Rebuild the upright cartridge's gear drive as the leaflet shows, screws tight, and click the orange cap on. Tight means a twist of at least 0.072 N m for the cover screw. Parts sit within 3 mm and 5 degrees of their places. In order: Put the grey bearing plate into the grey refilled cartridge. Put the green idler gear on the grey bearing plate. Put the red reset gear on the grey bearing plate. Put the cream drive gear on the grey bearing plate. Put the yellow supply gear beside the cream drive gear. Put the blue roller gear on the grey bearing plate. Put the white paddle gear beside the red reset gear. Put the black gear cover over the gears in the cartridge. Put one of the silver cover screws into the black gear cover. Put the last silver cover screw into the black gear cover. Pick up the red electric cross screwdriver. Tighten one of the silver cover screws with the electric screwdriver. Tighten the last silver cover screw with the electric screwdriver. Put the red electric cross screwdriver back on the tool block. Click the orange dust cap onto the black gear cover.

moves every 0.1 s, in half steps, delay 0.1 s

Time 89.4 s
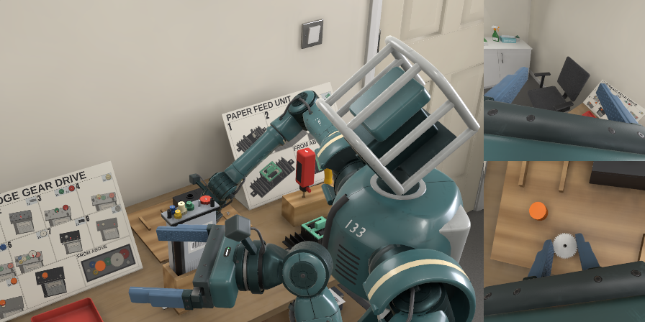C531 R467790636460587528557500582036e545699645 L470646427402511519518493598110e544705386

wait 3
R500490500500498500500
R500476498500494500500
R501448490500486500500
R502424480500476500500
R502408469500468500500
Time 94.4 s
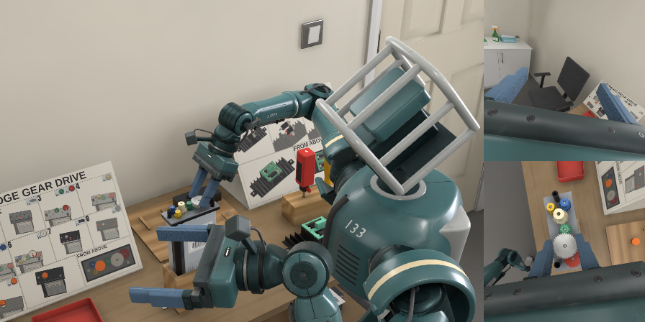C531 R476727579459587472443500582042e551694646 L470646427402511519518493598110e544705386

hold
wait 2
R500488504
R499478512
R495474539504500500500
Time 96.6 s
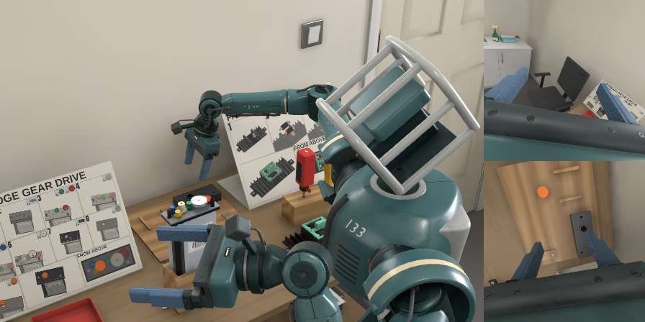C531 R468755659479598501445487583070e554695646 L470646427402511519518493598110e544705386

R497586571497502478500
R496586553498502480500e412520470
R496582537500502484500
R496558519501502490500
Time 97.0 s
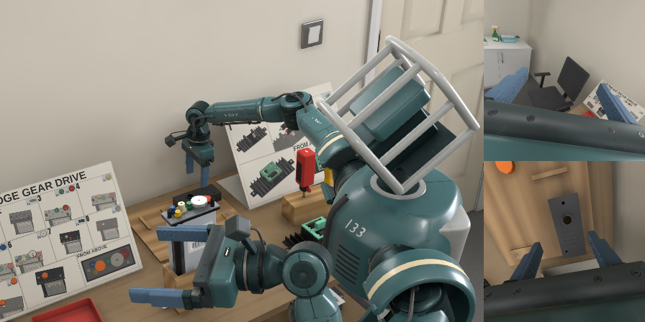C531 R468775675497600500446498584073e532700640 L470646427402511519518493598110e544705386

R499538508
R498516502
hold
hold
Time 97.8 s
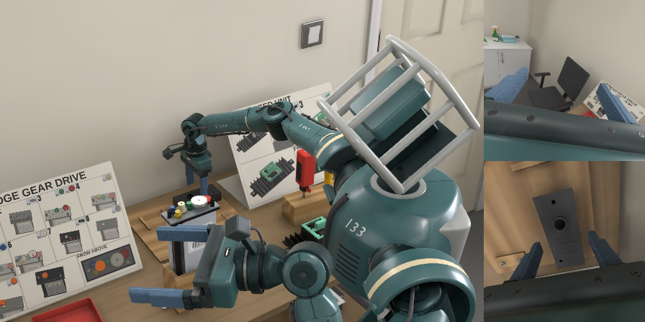C531 R468783676500600500446500584073e528703638 L470646427402511519518493598110e544705386

R500528498
R498526500
R500522500
R498516498
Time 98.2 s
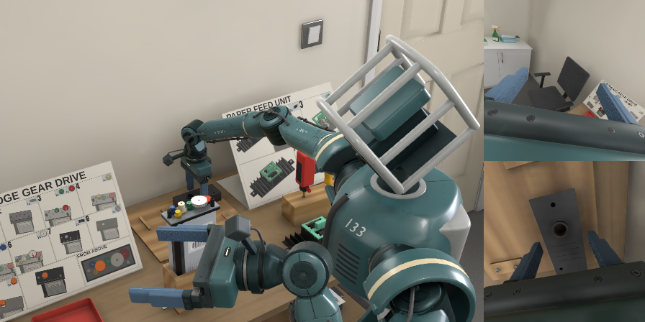C531 R468788676500600500446500584073e525706636 L470646427402511519518493598110e544705386

R500510500
R500504500
R500502500
hold
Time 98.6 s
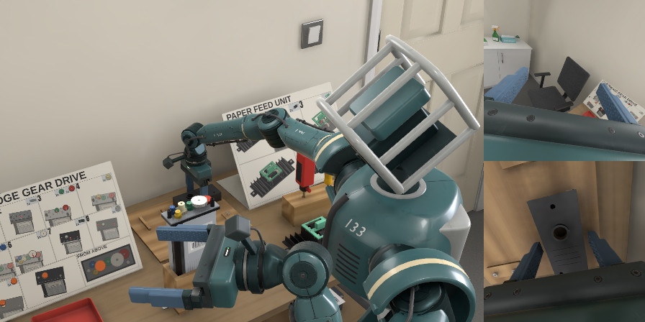C531 R468790676500600500446500584073e525707636 L470646427402511519518493598110e544705386

R500500500500500500469
hold
hold
hold
hold
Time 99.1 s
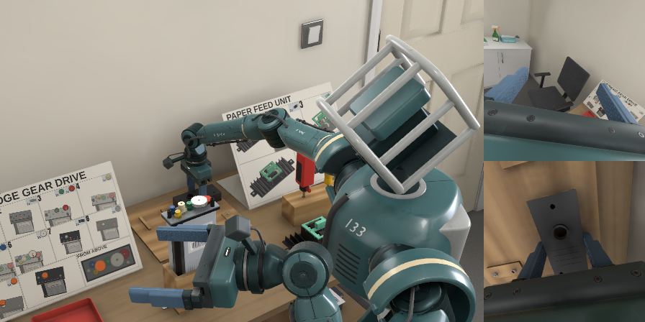C531 R468790676500600500446500584057e525707636 L470646427402511519518493598110e544705386

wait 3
R500490498
R500476496502500502500
R502452484507500505500
R502434469509500509500
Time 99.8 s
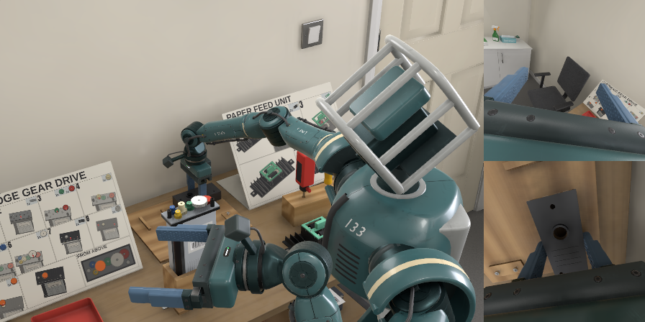C531 R468786675499600502446498584057e530702639 L470646427402511519518493598110e544705386

R505422455514500514500
R505420443516500518500
R506420431517500520500
R507420425517498520500
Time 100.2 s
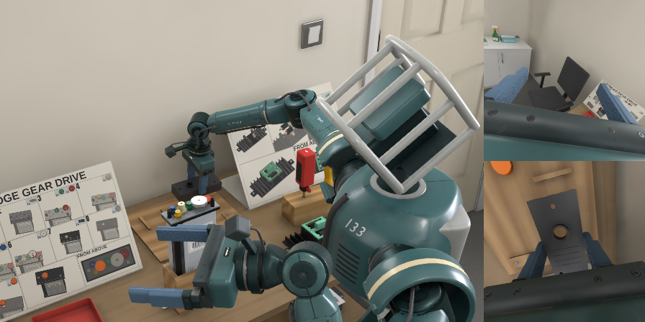C531 R468770665488598513447483583057e548695646 L470646427402511519518493598110e544705386

R506422421515498520500e561498509
R506424421512498519500e549502504
R508428418508498517500e534504502
R508428414506498515500e522500501
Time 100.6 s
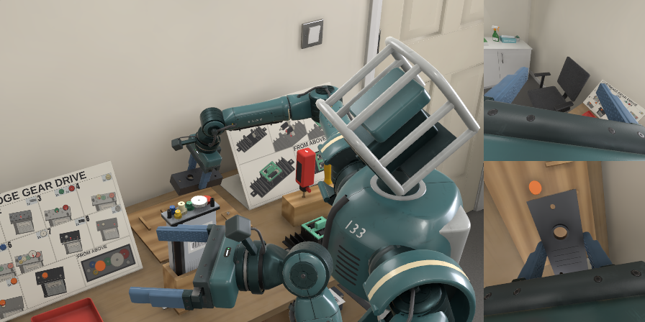C531 R470756651475594522450468580057e558695647 L470646427402511519518493598110e544705386

R509430412504498514500e510500501
R509432412499498510500e498500500
R511436410495498507500e486498500
R513438408492498501500e472496499
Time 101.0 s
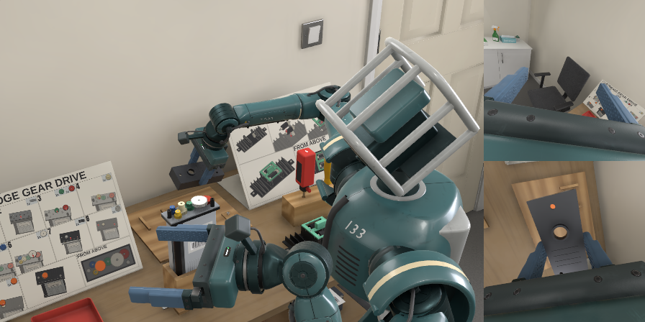C531 R472741633465590525453460579057e561695647 L470646427402511519518493598110e544705386

R515438406490498497500
R514440404487496494500
R514444402485496490500
R516446399484496486500
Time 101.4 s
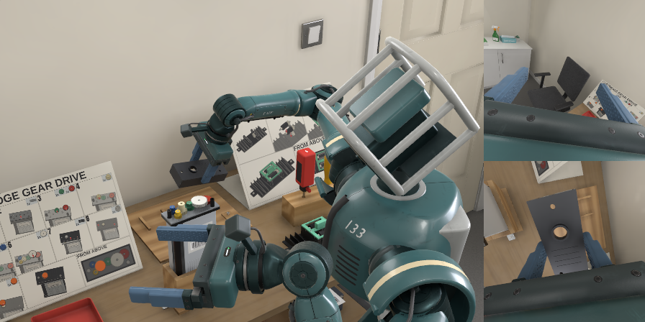C531 R475727614464592518452465580057e554694646 L470646427402511519518493598110e544705386

R518448397483498480500e421468479
R520452397485498476500e418456474
R519458395487498473500e415458468
R521468393489498473500e414460458
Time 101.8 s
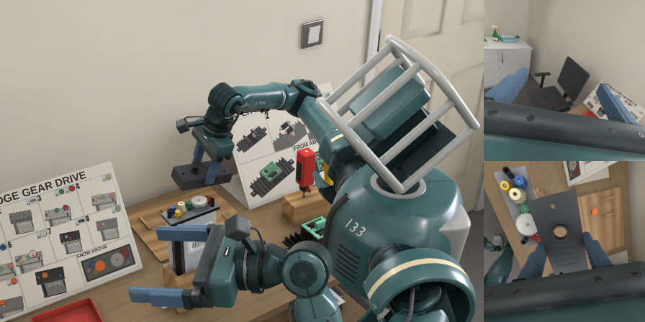C531 R478716593476597507448480583057e538688643 L470646427402511519518493598110e544705386

R522490399491498473500
R519512411493498475500
R515528438496500480500
R508530467497500488500
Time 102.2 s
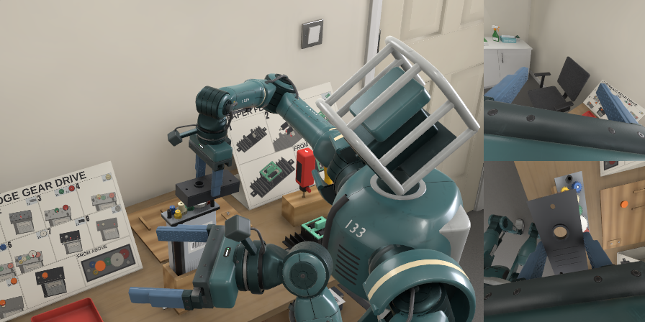C531 R483714570496600501444497583057e519681632 L470646427402511519518493598110e544705386

R505520487
R502508496500500498500
hold
hold
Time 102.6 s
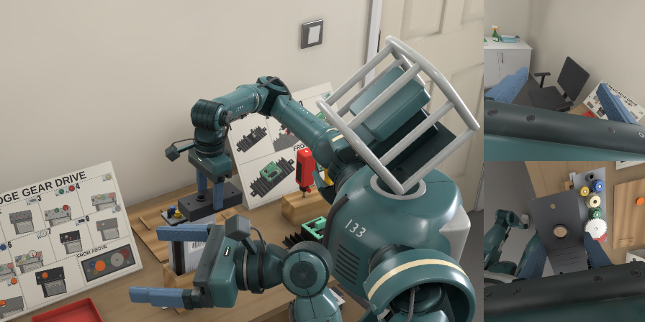C531 R484718568500600500444500583057e518682632 L470646427402511519518493598110e544705386

R491500507
R478502517
R465502526
R458502533
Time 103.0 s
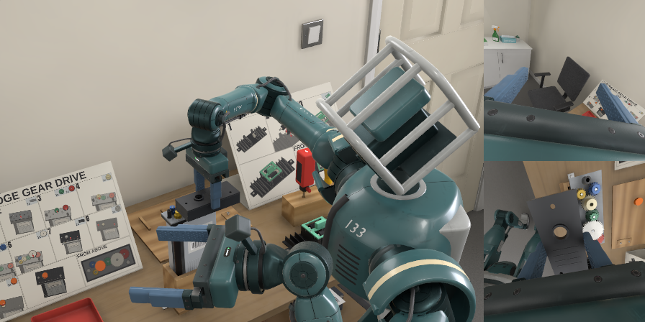C531 R482718569500600500444500583057e518682632 L470646427402511519518493598110e544705386

R460504533
R465506528
R476504519
R485504510
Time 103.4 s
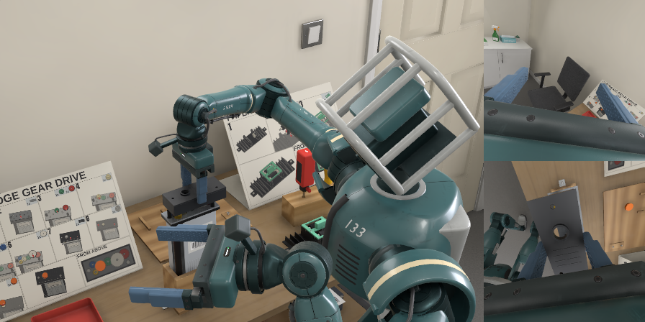C531 R474719576500600500444500583057e519684632 L470646427402511519518493598110e544705386

R494508503
R498512500
R500520500
R500526500
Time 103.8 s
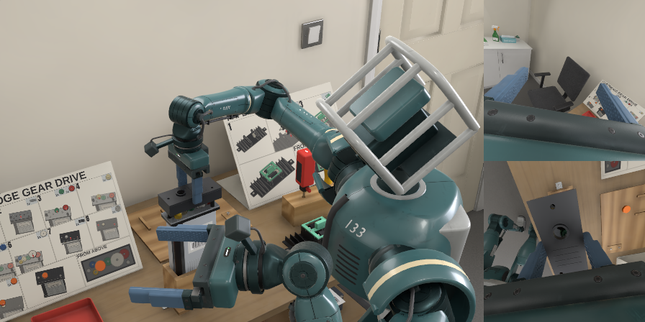C531 R472721577500600500444500583057e519685632 L470646427402511519518493598110e544705386

R500526500
R500522500
R500518500
R500514500
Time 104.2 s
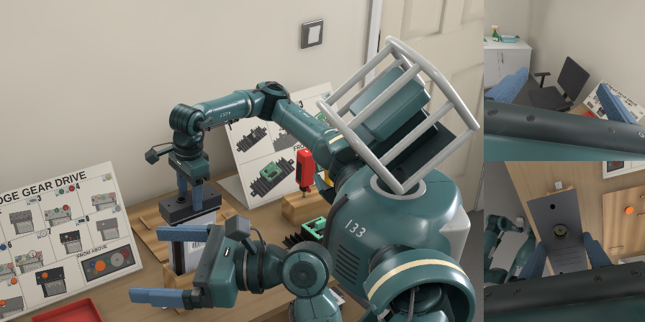C531 R472726577500600500444500583057e519686633 L470646427402511519518493598110e544705386

R500508500
R500504500
R500504500
hold
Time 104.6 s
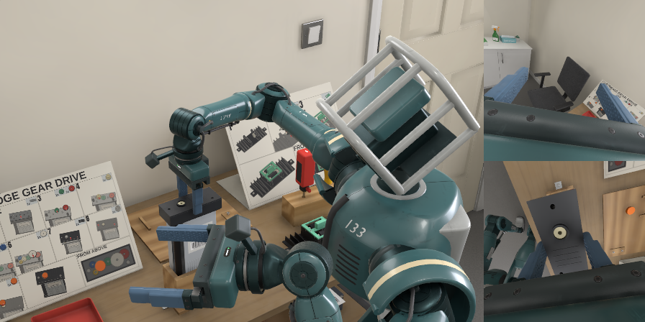C531 R472728577500600500445500583057e519687633 L470646427402511519518493598110e544705386

hold
R500504500500498500510
hold
hold
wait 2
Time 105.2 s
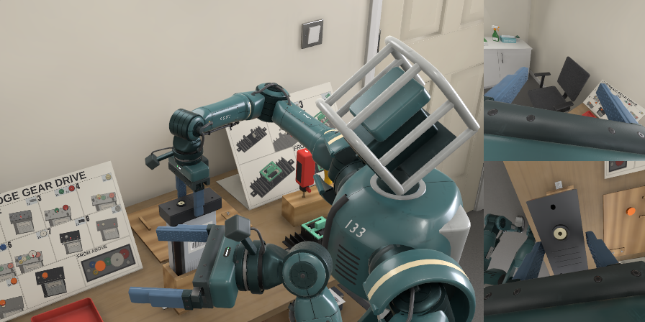C531 R472728577500600500444500583067e519687633 L470646427402511519518493598110e544705386

hold
R500494500e504490503 L500496500
R500482500e502478502 L500484500e500484500
R500466500e500466500 L500468500e500468500
R500454500e500458500 L500452500e496454500
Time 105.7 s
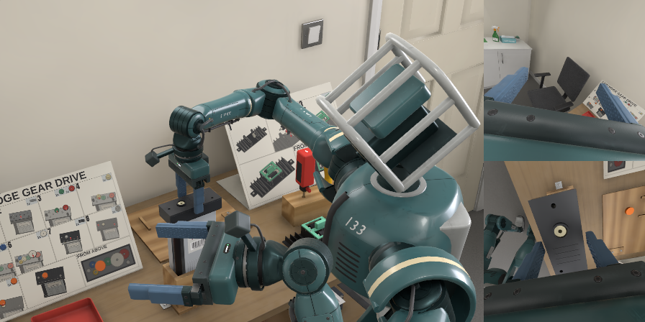C531 R472726577500600500444500583067e520685633 L470644427402511519518493598110e544704386

R500448500e500456498 L500446500e492450503
R500454500e500460500 L500454500e494456503
R500460500e500460500 L500460500e500460500
R500464500e500460500 L500464500e502462500
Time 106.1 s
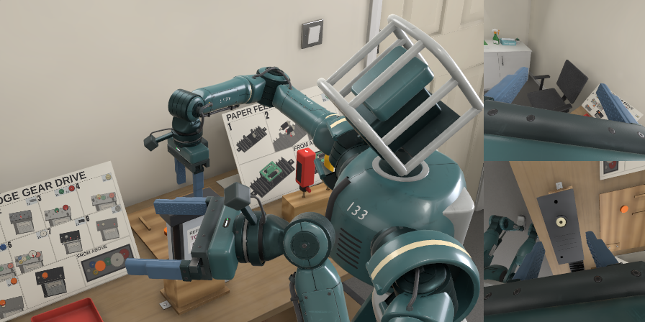C531 R472715577500600500444500583067e519674633 L470632427402511519518493598110e543692386

R500460500e500460500 L500462500e500462500
R500466500e500462500 L500466500e502464500
R500480500e502470502 L500478500e508474497
R500494500
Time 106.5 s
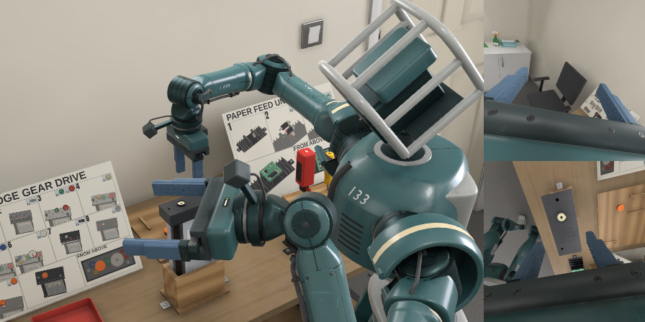C531 R472708577500600500444500583067e520666633 L470626427402511519518493598110e544685386

hold
hold
hold
hold
B500501496
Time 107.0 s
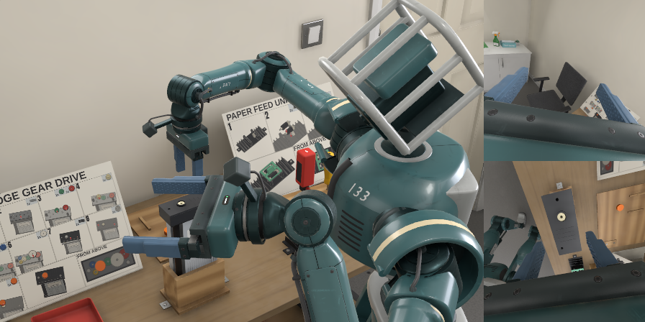C531 R472708577500600500444500583067e520666633 L470626427402511519518493598110e544685386

B501503485
B503506469
B504509454
B505512442
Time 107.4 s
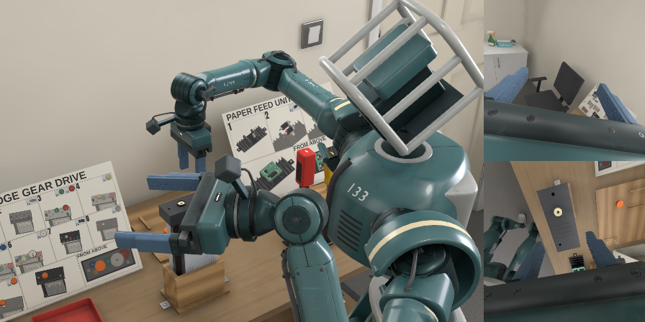C531 R474708580500600500447500585067e524666634 L466625431403511523522493597110e538685386

B506514433
B507515428
B507515426
B507514428
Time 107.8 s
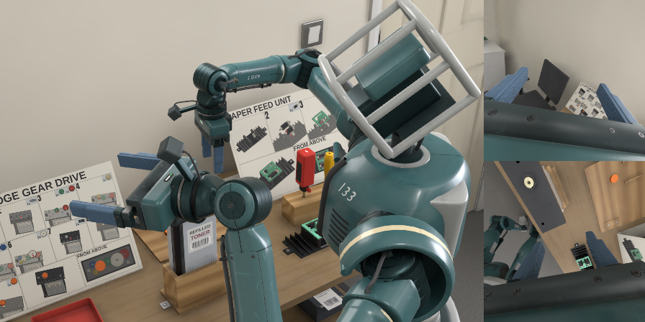C531 R487708594500600500464500593067e546666637 L450626448409511541540493591110e513685391

B506513434
B505512443
B504509455
B503506468
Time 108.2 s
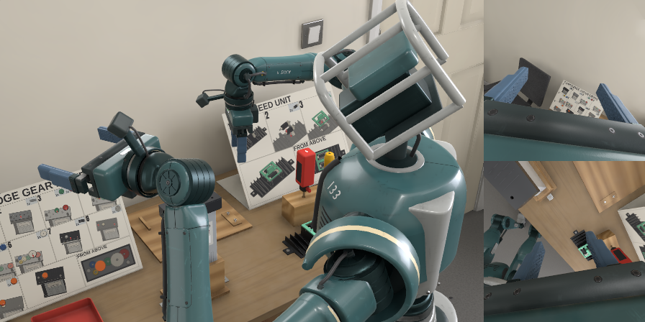C531 R502708605500600500483500599067e569666636 L438626469419511557557493582110e488685401

B501503484
hold
hold
hold
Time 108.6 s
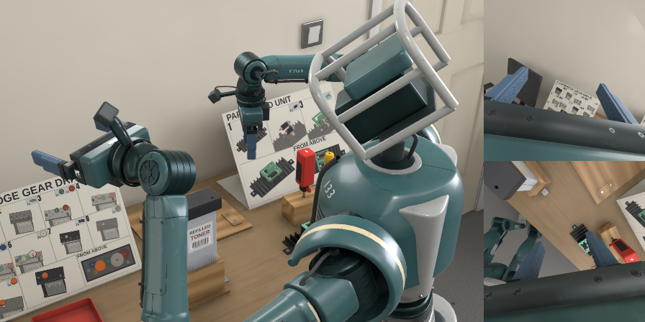C531 R507708608500600500489500599067e575666635 L435626476422511562562493578110e481685405

hold
hold
hold
R497512508500504504500
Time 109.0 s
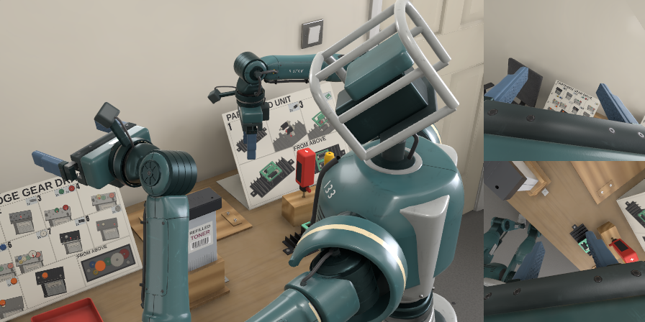C531 R507708608500600500489500599067e575666635 L435625476422511562562493578110e481685405

R492528521501510510497
R488548536504518518500
R483560544505522524491
R482568551505524528500
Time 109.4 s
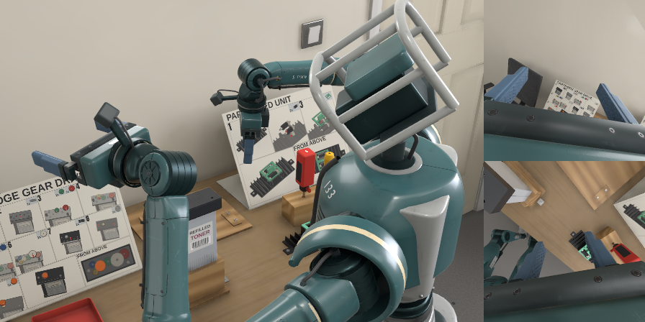C531 R505715613491600502498497600060e579668636 L435626476422511562562493578110e481685405

R480570555507526527494
R480572555507526527500
R481574557507526527493
R481576559507528527500
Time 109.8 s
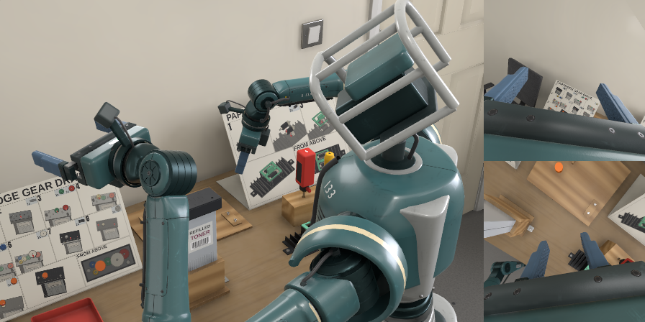C531 R500732626472595512520494598044e589675636 L435626476422511562562493578110e481685405

R481580561507530525492
R481586563505530524500
R484590564505532522493
R484592564502532518500e478518501
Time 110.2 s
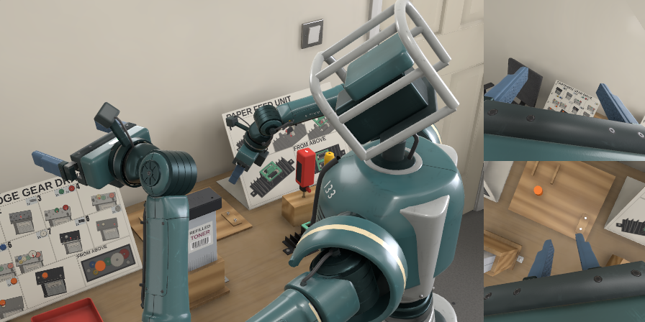C531 R497748637461590522539495592032e590678636 L435626476422511562562493578110e481685405

R483594562502534514493
R483594560499534510500
R487598558499534508500
R490594552501530506500
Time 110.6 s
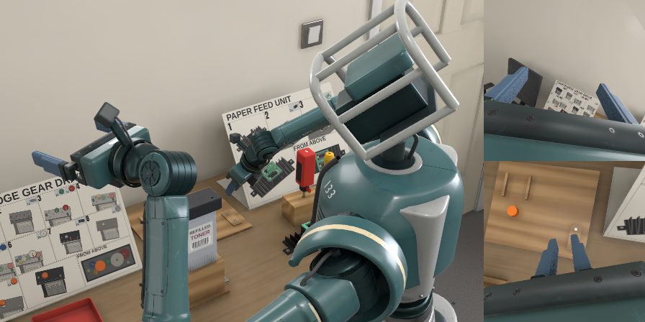C531 R494767650460586532560499580022e583683635 L435626476422511562562493578110e481685405

R493586539500526504500
R495560523500518504500
R495536509502510502500
R498516502
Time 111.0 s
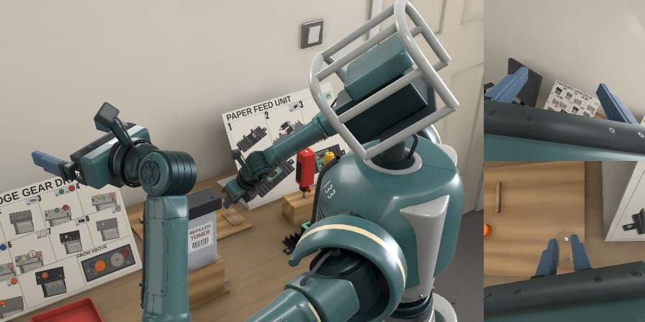C531 R493783657463585539573500569022e574693633 L435626476422511562562493578110e481685405

hold
hold
hold
R497506504
R493516509
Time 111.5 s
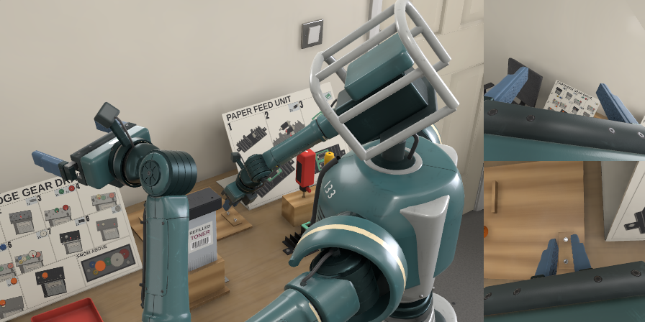C531 R493784658464584539573500568022e573694633 L435625476422511562562493578110e481685405

R489526511e477512493
R489530509e475512493
R493524507500502500500e481512492
R498516502e491508495
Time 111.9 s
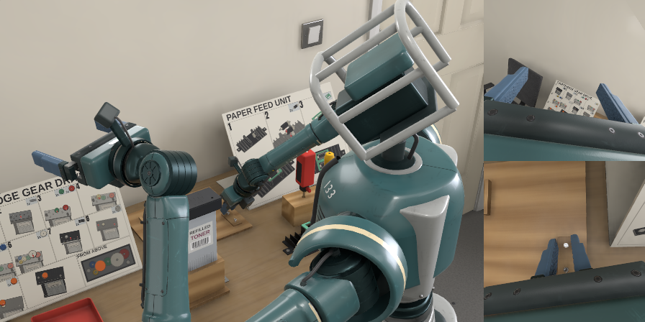C531 R491790660464585539573500568022e569696631 L435626476422511562562493578110e481685405

R500506500
hold
hold
R500500500500500502478
hold
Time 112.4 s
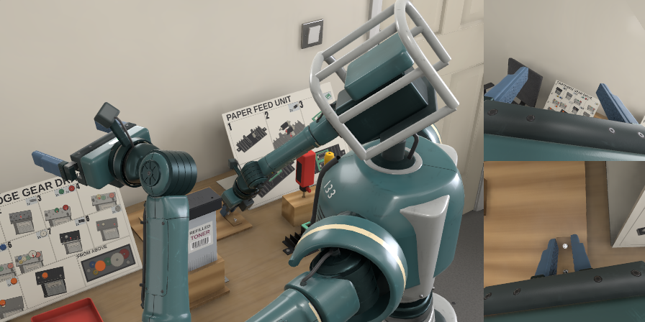C531 R491791660464585539574500568022e568697631 L435626476422511562562493578110e481685405

hold
hold
hold
hold
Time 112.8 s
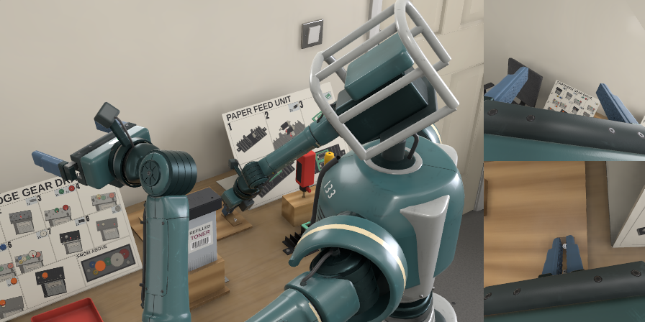C531 R491791660463584540574500568008e569697631 L435625476422511562562493578110e481685405

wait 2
R500494500
R500486500
R500476500
R500470498
R500460498500498498500
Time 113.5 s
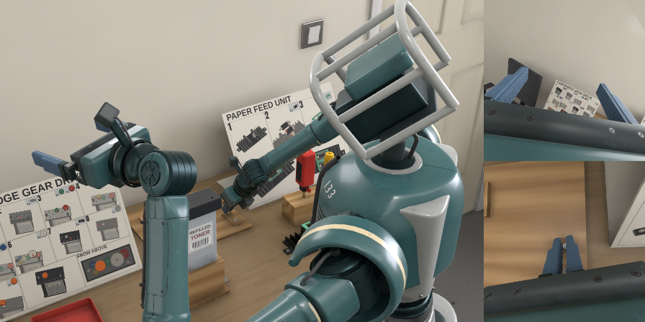C531 R491788660463584540574500568008e570696632 L435625476422511562562493578110e481685405

R499450494500496498500
R498432482500492500500
R496416468500488500500
R494406450500484500500
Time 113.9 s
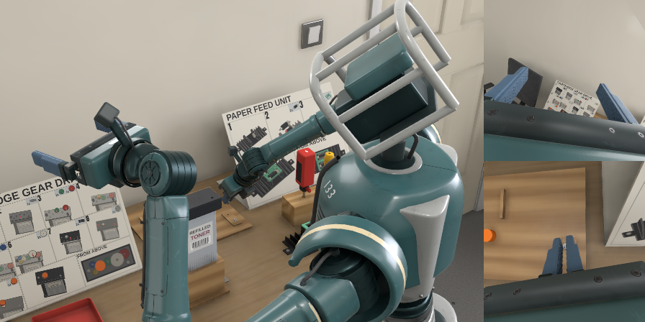C531 R491778658463584538571500570008e574690634 L435626476422511562562493578110e481685405

R494408436500482498500e531460508
R493412428500482498500e521466506
R491416423500482498500e517472504
R492420418500482500500e506478501
